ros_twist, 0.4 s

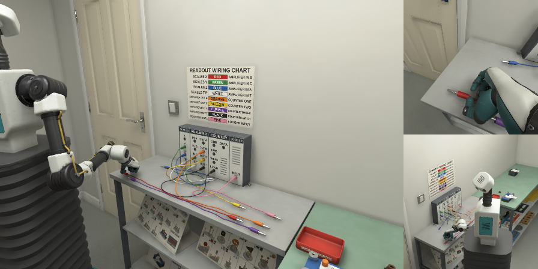R 372 -250 19, 16 44 -88, 92 -39 -3, 6, tips 18 32 105, 18 62 107, 7 43 73, -10 40 65, -22 39 59. Base. Camera -756 -965 595, 93 23 -28, 23 -97 -2

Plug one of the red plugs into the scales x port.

twist: {linear: {x: 0.009, y: 0.017, z: -0.052}, angular: {x: 0.01, y: -0.01, z: 0.03}}
gripper: {position: 0.009}
thumb: {thumb_x: 0.000, thumb_y: -0.008, thumb_z: 0.002}
index: {index_x: 0.000, index_y: 0.007, index_z: 0.003}
middle: {middle_x: 0.000, middle_y: 0.000, middle_z: 0.005}
ring: {ring_x: 0.000, ring_y: 0.000, ring_z: 0.002}
little: {little_x: 0.000, little_y: 0.000, little_z: 0.000}
cmd_vel: {linear: {x: 0.000, y: 0.000}, angular: {z: 0.000}}
